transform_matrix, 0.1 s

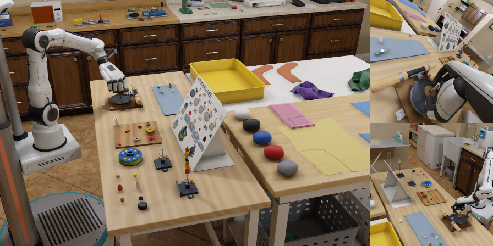R 496 84 61, 5 1 -100, 22 -98 0, 17, tips 24 40 155, 24 92 156, 9 63 91, -14 60 81, -31 58 74. Base. Camera -259 -1877 999, 45 75 -48, 85 -52 -2
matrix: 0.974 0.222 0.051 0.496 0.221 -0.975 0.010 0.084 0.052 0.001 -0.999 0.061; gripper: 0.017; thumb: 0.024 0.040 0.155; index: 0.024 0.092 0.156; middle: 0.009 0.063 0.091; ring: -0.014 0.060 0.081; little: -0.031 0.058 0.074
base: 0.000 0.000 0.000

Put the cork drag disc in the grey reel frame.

matrix: 0.973 0.223 0.053 0.495 0.223 -0.975 0.010 0.084 0.054 0.002 -0.999 0.045; gripper: 0.002; thumb: 0.024 0.044 0.153; index: 0.025 0.088 0.155; ring: -0.015 0.060 0.082; little: -0.030 0.058 0.075
